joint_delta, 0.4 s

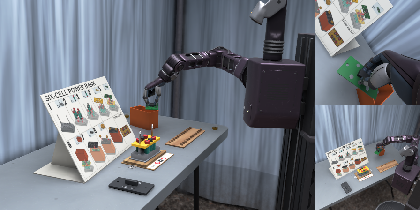R joints 113 77 -113 121 67 -60 49, 469 -290 143, 0 -1 -100, 100 3 0, 11, tips 13 27 104, 20 50 105, 6 51 105, -9 35 47, -18 35 43. Torso joints 575. Base. Camera 386 1247 505, 4 -97 -23, -100 -5 3

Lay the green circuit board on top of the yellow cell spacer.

R506290508570448364870489t502521492i498489496m499490496r500500500l500500500
